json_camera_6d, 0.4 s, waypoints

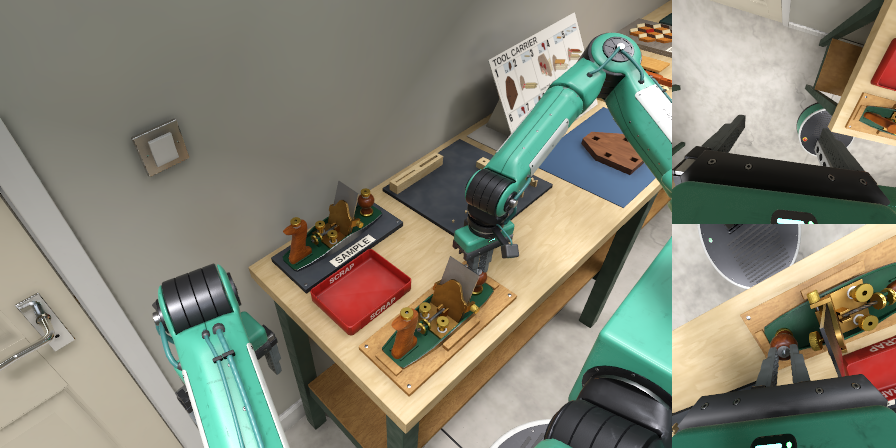R 300 93 1039, 8 72 69, -90 35 -25, 18. L -134 238 690, 9 72 69, 72 -52 46, 110. Base. Camera 894, -9 -72 -69
{"right": {"position": [0.300, 0.093, 1.039], "rotation": [0.421, 0.599, -0.681, -0.903, 0.347, -0.253], "gripper": 0.018}, "left": {"position": [-0.134, 0.238, 0.690], "rotation": [-0.693, -0.450, 0.563, 0.715, -0.525, 0.462], "gripper": 0.110}, "base": [0.000, 0.000, 0.000]}

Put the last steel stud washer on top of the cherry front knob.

{"right": {"position": [0.300, 0.093, 1.040], "rotation": [0.421, 0.599, -0.681, -0.903, 0.347, -0.253], "gripper": 0.029}, "left": {"position": [-0.134, 0.238, 0.690], "rotation": [-0.693, -0.450, 0.562, 0.715, -0.524, 0.462], "gripper": 0.110}, "base": [0.000, 0.000, 0.000]}
